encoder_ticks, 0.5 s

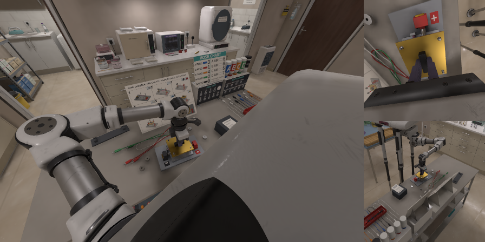R joints -14 103 92 123 81 82 1, 509 -300 92, 1 0 -100, -94 34 -1, 16. Torso joints 656. Base. Camera 230 -56 601, 53 -49 -69, -68 -73 0
1893,3216,3096,3453,2968,2978,2062,16,656,0,0,2048

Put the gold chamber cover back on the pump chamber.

1893,3216,3096,3453,2968,2977,2062,36,656,0,0,2048
